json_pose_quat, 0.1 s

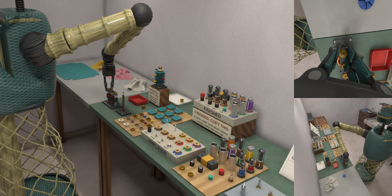R 533 -28 108, -1 0 -100, 92 -40 -1, 21. Base. Camera -321 -1737 819, 52 77 -38, 83 -55 2
{"arm": {"position": [0.533, -0.028, 0.108], "rotation": [0.004, -0.837, -0.547, 0.002], "gripper": 0.021}, "base": [0.000, 0.000, 0.000]}

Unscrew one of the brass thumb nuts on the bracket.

{"arm": {"position": [0.534, -0.028, 0.108], "rotation": [0.004, -0.819, -0.574, 0.002], "gripper": 0.010}}
